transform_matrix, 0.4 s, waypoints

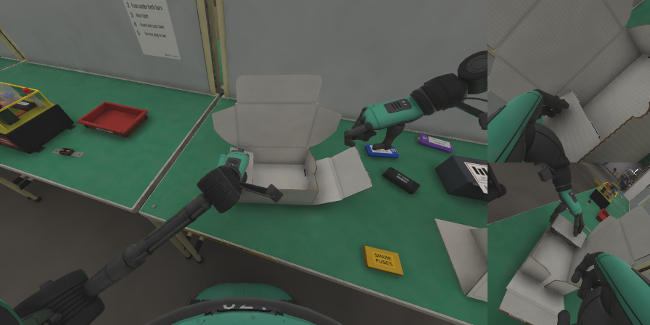R 442 -302 185, 1 5 -100, 12 99 5, 27, tips 16 18 107, 16 76 108, 6 43 74, -10 40 66, -21 39 60. L 430 7 77, 24 -2 -97, -95 17 -24, 96, tips 16 9 123, 21 -104 125, 3 -105 125, -12 -105 122, -28 -104 102. Base. Head 0 46. Camera 114 -1 528, 63 0 -77, 0 -100 0
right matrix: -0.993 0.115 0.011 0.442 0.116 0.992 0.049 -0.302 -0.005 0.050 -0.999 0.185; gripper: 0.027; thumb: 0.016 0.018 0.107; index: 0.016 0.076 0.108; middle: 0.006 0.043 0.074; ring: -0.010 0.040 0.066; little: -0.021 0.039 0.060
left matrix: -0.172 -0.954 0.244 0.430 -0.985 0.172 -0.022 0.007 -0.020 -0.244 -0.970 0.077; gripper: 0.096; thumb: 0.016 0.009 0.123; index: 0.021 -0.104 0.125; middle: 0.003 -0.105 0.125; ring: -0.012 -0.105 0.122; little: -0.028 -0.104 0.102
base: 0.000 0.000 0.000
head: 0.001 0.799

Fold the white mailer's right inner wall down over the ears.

right matrix: -0.993 0.116 0.010 0.445 0.116 0.992 0.050 -0.301 -0.004 0.050 -0.999 0.184; thumb: 0.017 0.018 0.107; index: 0.016 0.075 0.108; middle: 0.006 0.043 0.075
left matrix: -0.154 -0.971 0.183 0.431 -0.988 0.155 -0.013 0.012 -0.016 -0.182 -0.983 0.061; gripper: 0.084; thumb: 0.016 0.007 0.124; index: 0.021 -0.106 0.125; middle: 0.000 -0.095 0.127; ring: -0.013 -0.104 0.122
base: 0.000 0.000 -0.001
head: 0.003 0.799
